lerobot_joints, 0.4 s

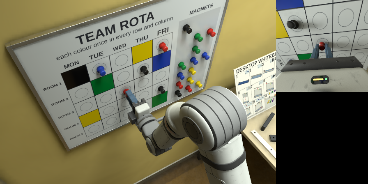R joints -25 26 136 6 -72 -91, 596 229 1147, 94 33 0, -1 1 -100, 19. Torso joints 576. Camera 19 246 1880, 63 -5 -78, -13 -99 -4
{"j1.pos": -25.4, "j2.pos": 26.2, "j3.pos": 135.8, "j4.pos": 6.3, "j5.pos": -72.0, "j6.pos": -91.1, "grip.pos": 18, "t1.pos": 576.3}

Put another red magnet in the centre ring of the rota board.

{"j1.pos": -25.3, "j2.pos": 26.6, "j3.pos": 135.0, "j4.pos": 6.2, "j5.pos": -71.5, "j6.pos": -91.7, "grip.pos": 17, "t1.pos": 576.3}
